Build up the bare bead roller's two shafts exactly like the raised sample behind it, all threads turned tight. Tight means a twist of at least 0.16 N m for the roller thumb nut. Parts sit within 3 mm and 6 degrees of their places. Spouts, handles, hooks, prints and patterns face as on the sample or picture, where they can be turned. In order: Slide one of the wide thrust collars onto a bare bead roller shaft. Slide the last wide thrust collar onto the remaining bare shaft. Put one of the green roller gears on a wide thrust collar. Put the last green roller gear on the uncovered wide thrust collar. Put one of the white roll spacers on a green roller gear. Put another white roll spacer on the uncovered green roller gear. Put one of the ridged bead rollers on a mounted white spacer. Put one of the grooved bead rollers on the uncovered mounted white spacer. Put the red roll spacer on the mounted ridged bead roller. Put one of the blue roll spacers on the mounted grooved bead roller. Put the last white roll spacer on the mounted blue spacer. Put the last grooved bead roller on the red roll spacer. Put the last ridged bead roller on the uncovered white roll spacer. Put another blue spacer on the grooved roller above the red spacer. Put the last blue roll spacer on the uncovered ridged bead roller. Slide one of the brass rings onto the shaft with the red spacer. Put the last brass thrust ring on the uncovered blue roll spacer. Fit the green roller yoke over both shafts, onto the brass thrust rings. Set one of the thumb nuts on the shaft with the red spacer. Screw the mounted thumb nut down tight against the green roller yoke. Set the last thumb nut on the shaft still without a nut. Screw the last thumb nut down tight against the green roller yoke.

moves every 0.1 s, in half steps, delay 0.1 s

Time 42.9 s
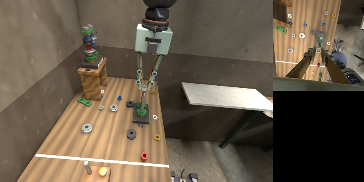C537 R519580367499600499600501494025e580418301

hold
hold
R500514500
R500530500
R499542502
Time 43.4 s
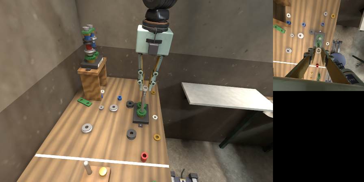C537 R519582367500600500600500495025e579420303

R500546500
R500556500
R500570500
R500580500
R500588500
